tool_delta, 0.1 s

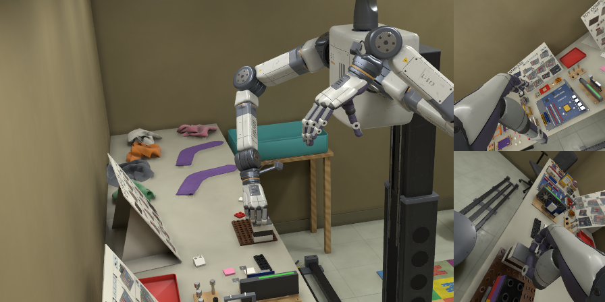R 53 886 1718, 0 100 -1, 14 -1 -99, 0, tips 17 36 102, 19 59 103, 7 44 71, -10 40 64, -21 39 57. L 206 411 1205, 0 100 0, 99 0 17, 96, tips 15 12 123, 21 -106 124, 4 -106 125, -13 -107 122, -28 -104 102. Base. Camera 948, -2 34 94, 100 7 0

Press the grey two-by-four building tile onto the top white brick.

R500499492501501500499t500500502i500500503m500500497r500500498l501501497 L501497500500500500500 B500500500
